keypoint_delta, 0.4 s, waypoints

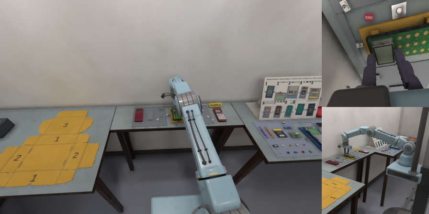R 109 681 747, 5 100 0, 4 0 -100, 31. Camera 1535, 0 68 73, 100 0 0

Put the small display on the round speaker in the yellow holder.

R500511501500501495499501504
